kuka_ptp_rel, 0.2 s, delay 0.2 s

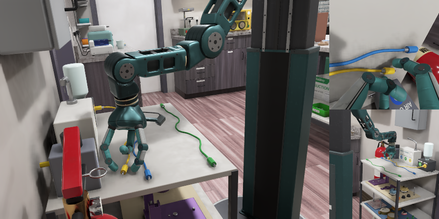R joints 11 33 58 -8 -97 -50, 591 -54 10, 39 31 -87, 67 54 50, 40, tips 0 29 106, 24 14 153, -24 14 152. Torso joints 752. Base. Camera 897 447 350, -63 -70 -33, -73 68 -7

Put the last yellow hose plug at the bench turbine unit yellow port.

PTP_REL {A1 0.00, A2 0.03, A3 -0.06, A4 0.00, A5 0.03, A6 0.00}
GRIP(7.5)
SET_index({index_x -8.7, index_y -4.7, index_z -6.6})
SET_middle({middle_x 9.2, middle_y -5.1, middle_z -7.1})
